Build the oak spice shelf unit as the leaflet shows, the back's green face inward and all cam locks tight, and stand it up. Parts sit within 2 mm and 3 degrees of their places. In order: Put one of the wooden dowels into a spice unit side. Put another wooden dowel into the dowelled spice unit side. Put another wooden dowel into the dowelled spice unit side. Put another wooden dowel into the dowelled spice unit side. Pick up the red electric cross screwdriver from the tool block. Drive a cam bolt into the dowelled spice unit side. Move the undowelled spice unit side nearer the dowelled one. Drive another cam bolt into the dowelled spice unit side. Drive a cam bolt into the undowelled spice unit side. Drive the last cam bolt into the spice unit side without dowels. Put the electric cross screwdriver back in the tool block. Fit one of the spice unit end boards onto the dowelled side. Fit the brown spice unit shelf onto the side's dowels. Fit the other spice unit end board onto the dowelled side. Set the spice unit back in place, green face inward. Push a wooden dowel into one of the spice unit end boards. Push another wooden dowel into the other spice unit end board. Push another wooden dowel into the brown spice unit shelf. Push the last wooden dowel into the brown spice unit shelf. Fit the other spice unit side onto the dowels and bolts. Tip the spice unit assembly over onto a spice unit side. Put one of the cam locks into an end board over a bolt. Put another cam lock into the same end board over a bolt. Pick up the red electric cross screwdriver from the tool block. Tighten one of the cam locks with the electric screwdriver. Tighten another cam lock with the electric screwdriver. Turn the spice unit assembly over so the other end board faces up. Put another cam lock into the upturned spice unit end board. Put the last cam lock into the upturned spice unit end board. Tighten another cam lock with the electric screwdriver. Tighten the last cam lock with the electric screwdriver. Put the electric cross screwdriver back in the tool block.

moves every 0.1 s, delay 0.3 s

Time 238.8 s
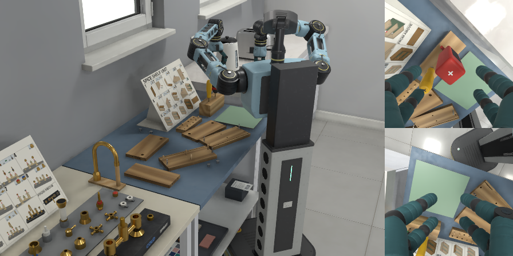C525 R584686815500600500487500401029t519477631i519523631m481523631r481477631e656641838 L531695869503600498597498525070t519543631i519457631m481457631r481544631e506654799

B485519535
B477527550
L494498493501500499500 B472532560
B470534564
B472533562
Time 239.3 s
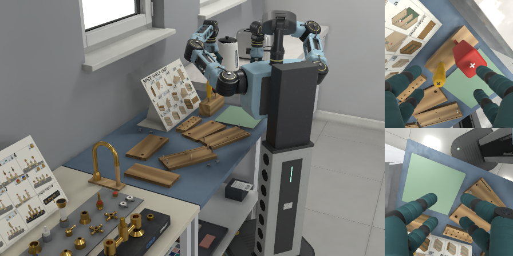C525 R577687810500600500494500400029t519477631i519523631m481523631r481477631e649641837 L520696860502600497595499531070t519543631i519457631m481457631r481544631e500654790

B476528553
B483520539
B491511521
hold
hold
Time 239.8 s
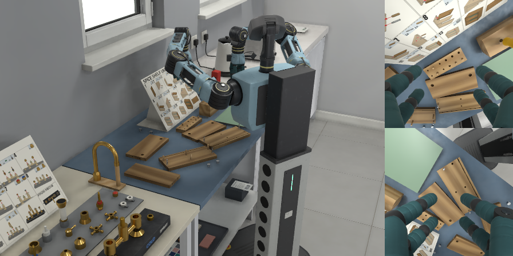C525 R552686782500600501515501401029t519477631i519523631m481523631r481477631e617641826 L486695819504600499586497551070t519543631i519457631m481457631r481544631e482654748

hold
hold
hold
hold
hold
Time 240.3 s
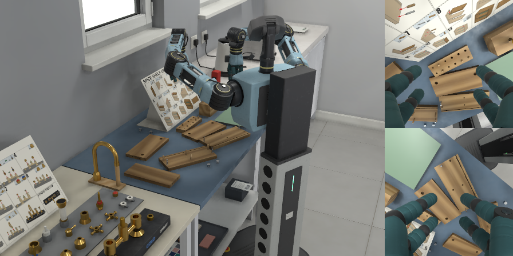C525 R551686781500600500517500401029t519477631i519523631m481523631r481477631e612641823 L484696816503600499585498553070t519543631i519457631m481457631r481544631e481654741

hold
R497507503500497500500t499493500i500507500m500507500r500493500
R492516505500494500500t499481500i500519500m500519500r500482500
R485531511500488500500t500470500i500530500m500530500r500470500
R479543516500484500500t500464500i500537500m500537500r500463500
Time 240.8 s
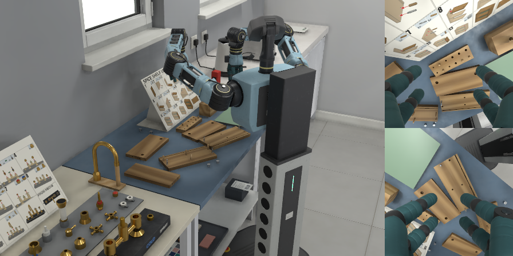C525 R550686780500600500517500401030t519477631i519523631m481523631r481476631e612641823 L483695816504600499585498553070t519543631i519457631m481457631r481544631e480654740

R474553520500480500500t500475499m500529499r500472499
R471559522500478501500t500486499i500517499
R469562523500477501500m500507499
R469563524500476501500t500498500
R469563524501476501500
